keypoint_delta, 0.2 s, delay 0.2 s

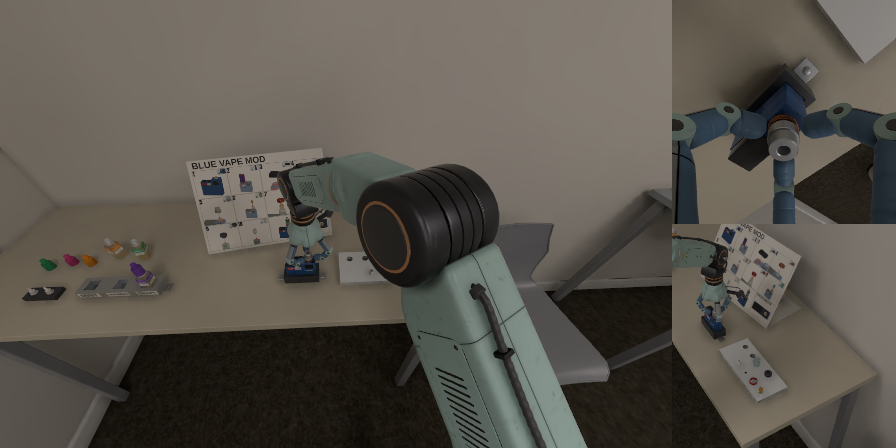R -79 559 451, 1 100 -1, 29 -1 -96, 31, tips 0 -24 132, 21 11 132, -21 12 132. Camera 1498, 0 69 73, 100 0 0

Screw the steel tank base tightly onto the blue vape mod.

R500500500503499491497500508t500505500i496498500m504498500
